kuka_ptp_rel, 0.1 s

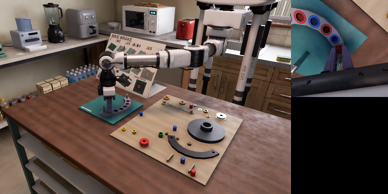R joints -8 93 94 58 85 88 -7, 862 -236 43, 0 0 -100, 68 73 0, 13. Torso joints 651. Base. Camera 1441 361 536, -73 -51 -46, -58 81 2

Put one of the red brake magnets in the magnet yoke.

PTP_REL {A1 0.22, A2 -0.18, A3 -0.08, A4 -0.66, A5 -0.27, A6 0.23, A7 0.43}
GRIP(23.2)
